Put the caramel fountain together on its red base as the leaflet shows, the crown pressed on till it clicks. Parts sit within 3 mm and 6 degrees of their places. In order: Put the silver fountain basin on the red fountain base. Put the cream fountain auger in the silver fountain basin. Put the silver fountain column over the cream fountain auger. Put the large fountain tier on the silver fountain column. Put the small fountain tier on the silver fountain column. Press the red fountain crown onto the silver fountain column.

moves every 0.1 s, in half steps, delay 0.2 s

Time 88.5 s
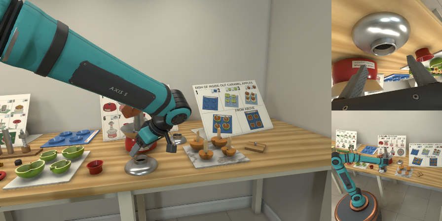C513 R474569395444572541441500419076

R497536500
R499528498
hold
R499506498
hold
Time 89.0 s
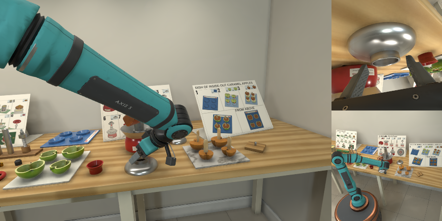C513 R472577397441568544441500419073

hold
R499498498500500500471
hold
hold
hold
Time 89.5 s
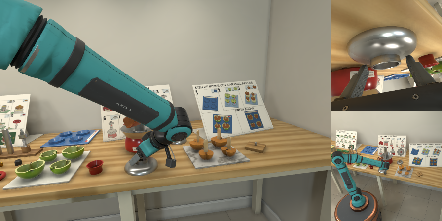C513 R472578397441568544441500419064

R499488498
R499474498
R499452498
R499434498
R498414501
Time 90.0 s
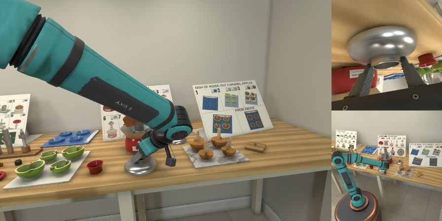C513 R472576396441568543441500419052

R498398504
R496384508500500500500
R496378514
R495376522500502500500
R492378532501506502500
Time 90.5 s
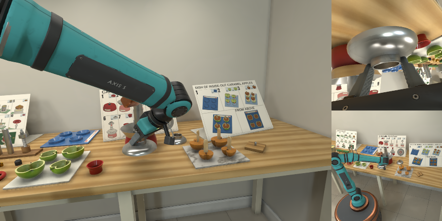C513 R472557397441568543441500419052

R491380540501510502500
R490384549501512502500
R488386556501510502500
R489388560503510500500
R488400571503510500500
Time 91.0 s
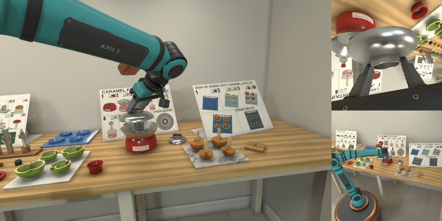C513 R471530405443568546437499423052

R489416586503510500500
R487442600501510502500
R490468606501508502500
R490496600503508500500
R493518585503506500500
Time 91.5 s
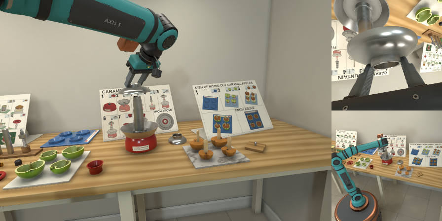C513 R468509422447568550431500428052

R493536559
R497546531
R497548510
R500540500500502500500
R500526497
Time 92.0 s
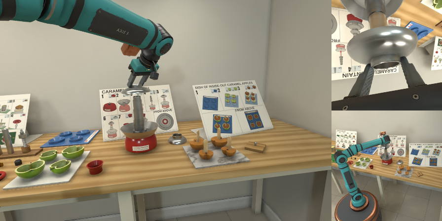C513 R467513440449568553428500430052

hold
hold
R499498498
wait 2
R500510497
R500526497
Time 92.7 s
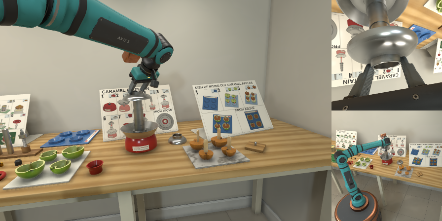C513 R467519440449568553428500431052

R500540497
R500546497
R499546496
R498544497
R499536498
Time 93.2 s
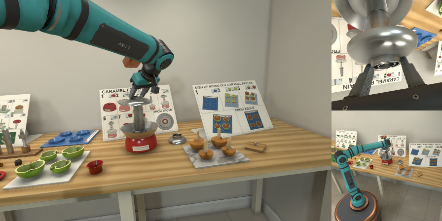C513 R467526440449568553428500431052

R499526498
R500514497
hold
hold
R499498498
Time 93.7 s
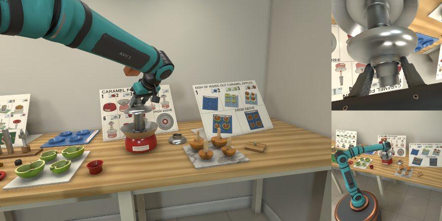C513 R467534440449568553428500431052

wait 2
R499502498
R499506498
R499510498
R499510498
R500512497
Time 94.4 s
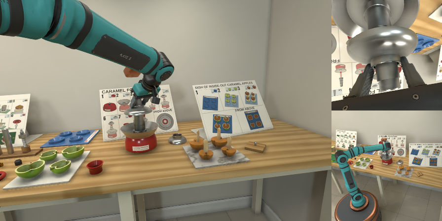C513 R467535440449568553428500431052

R500512497
R500512497
R499510498
R499510498
R499510498
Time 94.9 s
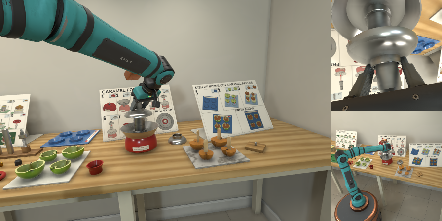C513 R467538440449568553428500431052

R499510498
R499510498
R499510498
R500512497
R500512497
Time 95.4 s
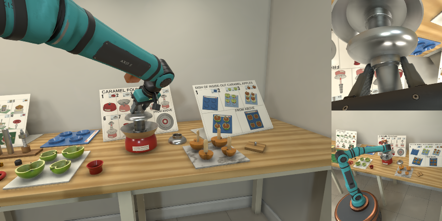C513 R467541440449568553428500431052

R500510500
R500510500
R499510498
R499510498
R499510498
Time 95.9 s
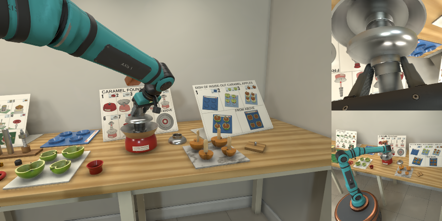C513 R467544440449568553428500431052

R499512498
R500512497
R500510497
R500510497
R499506498
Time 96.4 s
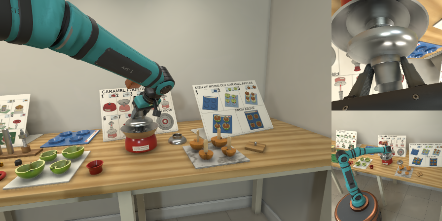C513 R467547440449568553428500431052

hold
hold
R499498498
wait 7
R499498498500500500517
hold
hold
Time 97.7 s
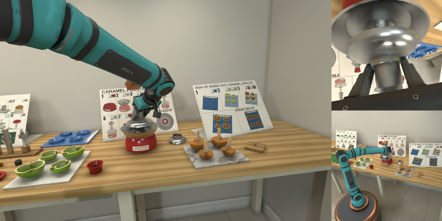C513 R467548440449568553428500431053

hold
R500494497
R507482492
R512466486
R520444477
R525426470500500500503
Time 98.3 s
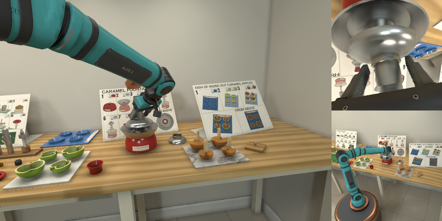C513 R467547439449568553428500431069

R533408464
R538402462499500498500
R547422473492504493500
R554458490484508490500
R556506512475512484500
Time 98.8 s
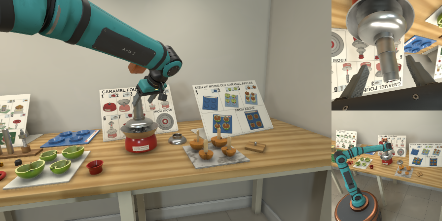C513 R475529432450568553428500431072

R557540526469514481503
R555556533467514478500
R556560535466516476500
R556560532466516476500
R556560532468516477500
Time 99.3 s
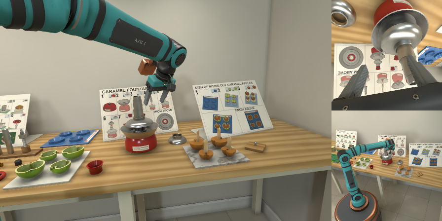C513 R488533437464584541421496439075

R556560532468516477500
R555558533468516477500
R553558532466516476500
R552558530467516478503
R544556523470514478500
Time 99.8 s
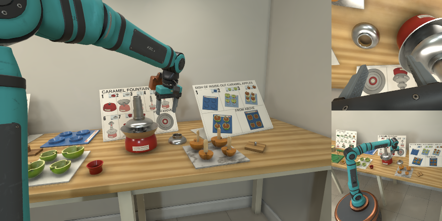C513 R501547444485597520413497450075

R537556517473512483500
R526558513483508488500
R519562511492504493500
R511558507
R505546503499500498500
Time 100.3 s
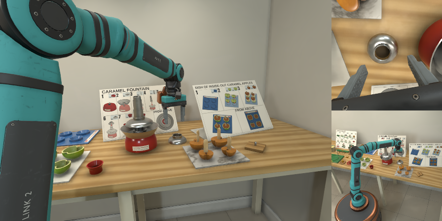C513 R509561450499600501409499459078

R503526500
hold
hold
R498496497
hold
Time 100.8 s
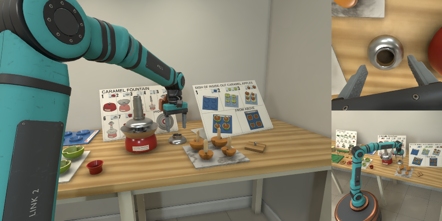C513 R511569450500600500409500460078

R499502498500500500495
R501514502
R504528502502500499491
R504538502
R503538500
R500534500
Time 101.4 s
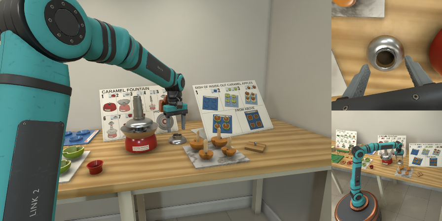C513 R511572451500600500409500460068

R499526498
R499514498
R499504498500500500497
hold
hold
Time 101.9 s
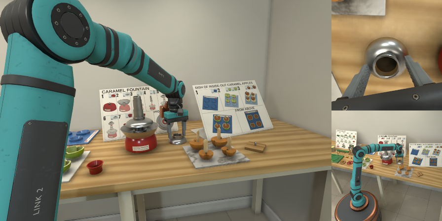C513 R511579451500600500409500460068

hold
hold
R499496498500500500473
hold
hold
hold
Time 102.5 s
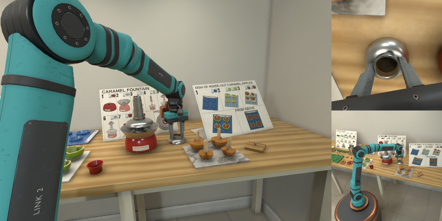C513 R511579451500600500409500460047

R499494498
R499480498
R500460500
R500438500
R499418498
R500400497
R500384497
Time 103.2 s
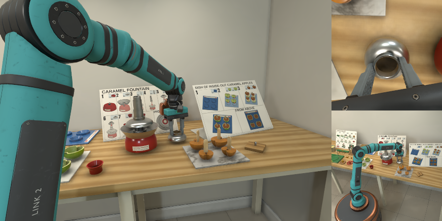C513 R511574451500600500409500460047

R499374498
R497372500
R490372497
R479374493
R459380487
